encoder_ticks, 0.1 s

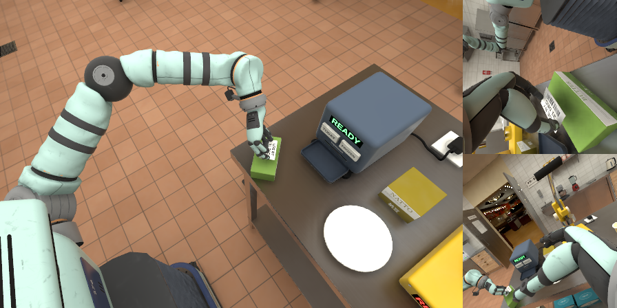R joints 18 82 62 135 119 -78 133, 381 -261 323, 39 90 -20, 92 -39 0, 81, tips 13 -10 103, 18 89 104, 3 90 105. L joints 127 54 -120 67 -27 83 21, 616 114 77, 35 -36 -86, 72 70 0, 28, tips 13 -10 105, 13 -64 106, 5 -37 58. Torso joints 143. Camera 389 -148 647, 21 46 -86, 83 -54 -8
2251,2978,2751,3584,3405,1160,3556,81,13,-10,103,18,89,104,3,90,105,3496,2660,683,2809,1736,2994,2283,28,13,-10,105,13,-64,106,5,-37,58,143

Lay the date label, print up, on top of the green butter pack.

2251,2978,2751,3584,3405,1161,3556,81,13,-10,103,18,89,104,3,90,105,3480,2671,683,2821,1735,2982,2273,13,13,-13,105,13,-61,105,5,-37,58,143
